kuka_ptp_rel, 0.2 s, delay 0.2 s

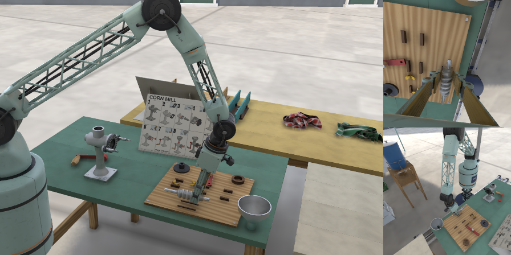R joints 62 51 104 11 38 18, 387 -601 70, 0 25 -97, -100 0 0, 40. Torso joints 219. Base. Camera -891 -976 1010, 86 28 -43, 33 -94 5

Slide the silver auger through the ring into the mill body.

PTP_REL {A1 -0.07, A2 -0.11, A3 0.22, A4 0.45, A5 0.06, A6 -0.34}
GRIP(30.0)
